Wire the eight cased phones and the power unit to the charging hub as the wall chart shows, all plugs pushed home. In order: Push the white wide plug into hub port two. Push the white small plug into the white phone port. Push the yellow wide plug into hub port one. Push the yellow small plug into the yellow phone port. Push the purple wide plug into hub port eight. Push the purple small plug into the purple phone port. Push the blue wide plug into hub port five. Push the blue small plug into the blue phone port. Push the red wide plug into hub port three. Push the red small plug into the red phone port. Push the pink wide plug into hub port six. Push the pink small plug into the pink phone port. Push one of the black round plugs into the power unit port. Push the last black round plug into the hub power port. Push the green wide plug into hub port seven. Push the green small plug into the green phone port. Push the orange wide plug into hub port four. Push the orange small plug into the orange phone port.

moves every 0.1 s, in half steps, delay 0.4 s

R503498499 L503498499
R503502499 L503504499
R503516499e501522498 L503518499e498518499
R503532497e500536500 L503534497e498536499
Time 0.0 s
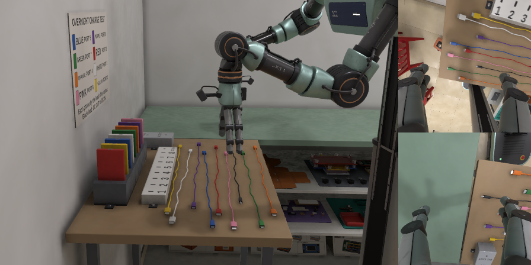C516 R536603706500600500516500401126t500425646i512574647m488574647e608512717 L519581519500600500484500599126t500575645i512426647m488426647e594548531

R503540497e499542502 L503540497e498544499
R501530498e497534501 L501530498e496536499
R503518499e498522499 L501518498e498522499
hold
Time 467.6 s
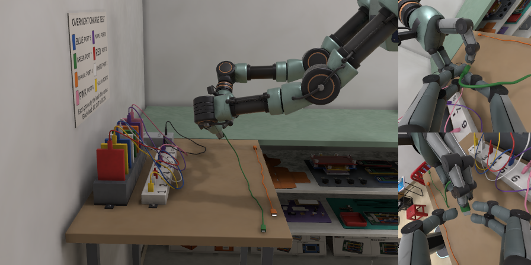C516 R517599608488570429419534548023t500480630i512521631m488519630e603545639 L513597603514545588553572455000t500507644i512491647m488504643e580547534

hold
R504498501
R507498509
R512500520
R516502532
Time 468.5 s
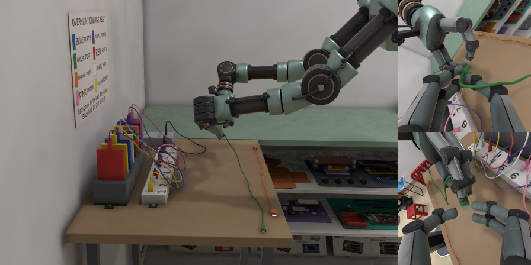C516 R519599611488570429419534548022t500480630i512519631m488519630e604546640 L513597603514545588553572455000t500507644i512491647m488504643e580547534

hold
R503498499
hold
hold
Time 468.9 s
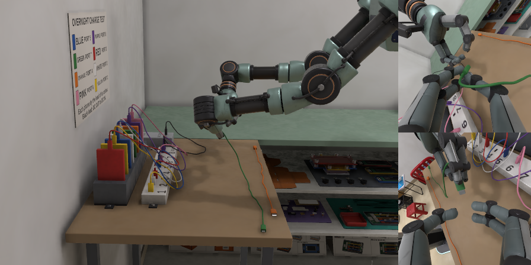C516 R521600618488570430419534548022t500480630i512519631m488519630e606548644 L513596603514545588553572455000t500507644i512491647m488504643e580547534

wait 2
B503500497
B513499490
B526498480
B538497471
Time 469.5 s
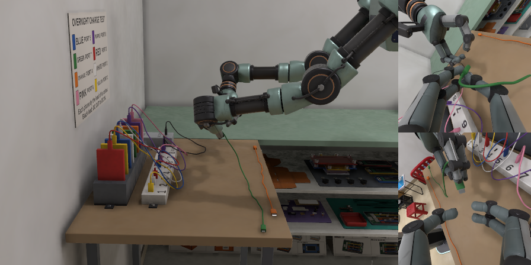C516 R521600618488570429419534548022t500480630i512519631m488519630e606548644 L513596603514545588553572455000t500507644i512491647m488504643e580547534

R492504505498500499500 B544496466
B545496465
B541497468
B530498476
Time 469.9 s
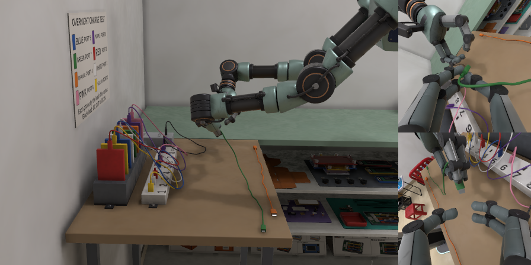C516 R519599623485570430420534551022t500480630i512519631m488519630e603547648 L511596608516545588551572454000t500507644i512491647m488504643e573547538

B517498486
R514490492
hold
hold
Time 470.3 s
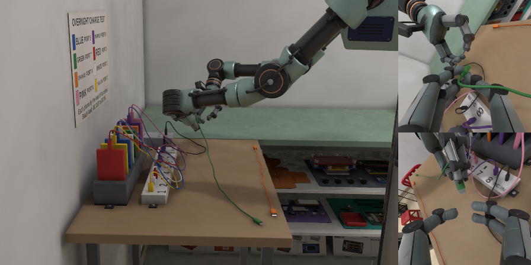C516 R504601644479569431426535558022t500480630i512519631m488519630e593548659 L494597631526545585547571448000t500507644i512491647m488504643e552547553

hold
hold
hold
hold
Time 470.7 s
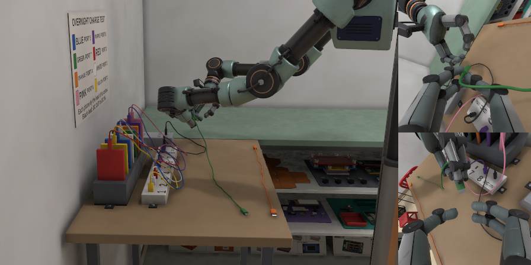C516 R503600649477569432427534560022t500480630i512519631m488519630e592548662 L493596636528545585545572447000t500507644i512491647m488504643e549548557

hold
hold
hold
R507500503502496505500 L498498495495498502500
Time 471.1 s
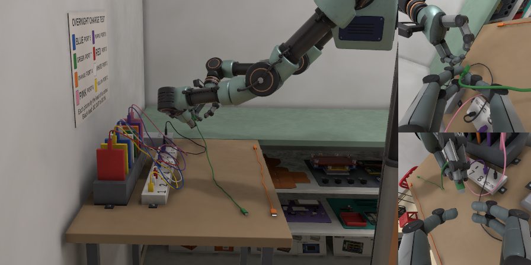C516 R502600649477569432428535560022t500480630i512519631m488519630e591547662 L492597636528545585546572447000t500507644i512491647m488504643e548547557

R514504508506490513500 L489500489487494506500
R525506512510484519500 L486500482480490507500
R532506512512480524500 L485500477475486510500
R535506514513480527500 L484500475472486511500
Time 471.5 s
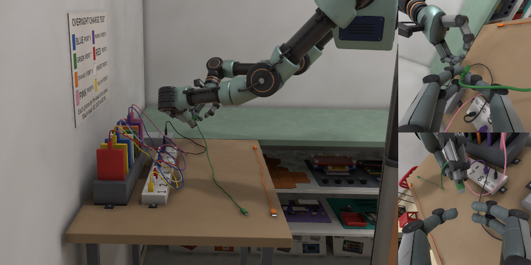C516 R503600649477570432428534560022t500480630i512519631m488519630e591548662 L493596636527545585545572447000t500507644i512491647m488504643e548547557

R534506513513480527500 L482500476474486511500
R534506511514478525500 L480502475472486513500
R534504511516476525500 L480504475472486513500
R537504510516476525500 L481502478472486511500
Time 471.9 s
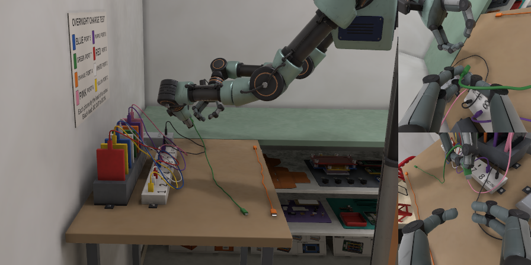C516 R507602651475571434418520553022t500480630i512519631m488519630e597552662 L489597632519558579546566441000t500507644i512491647m488504643e552550556

R538502508515478523500 L481502478472486511500
R538500506515478523500 L480502475472486511500
R538498506515476523500 L482502476472486511500
R539498504517474524500 L479502477472484513500
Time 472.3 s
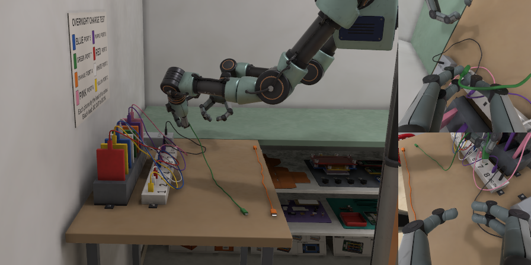C516 R514603654471573438408498540022t500480630i512519631m488519630e605557661 L484599626505574567547557433000t500507644i512491647m488504643e555552556

R537496504515476521500 L479502477473486513500
R540494503515476521500 L481502478472486511500
R540494501515474521500 L479504477472486511500
R541492499515474521500 L478510479475488510500
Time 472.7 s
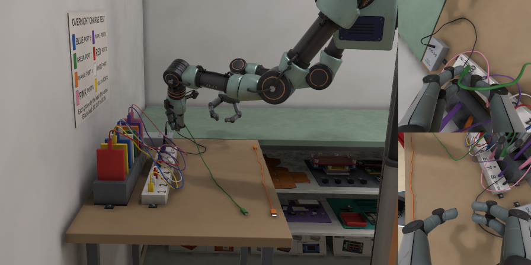C516 R522604656469575441405477522022t500480630i512519631m488519630e615561660 L479600621493586550550547427000t500507644i512491647m488504643e557552559

R540490496515476521500 L477522482480490507500
R540490496517474522500 L472538489487492506500
R538490496516474519500 L474548494
R531490497511480515500 L484540496
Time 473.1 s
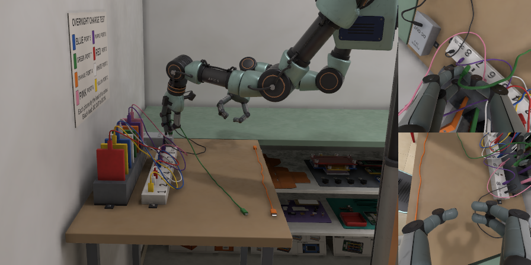C516 R530603657467576445408460500022t500480630i512519631m488519630e623563659 L474601616480593530555536424000t500507644i512491647m488504643e557551564

R522492498509486510500 L493526497
R514496497504492506500 L498510499
hold
R503498499500500500500
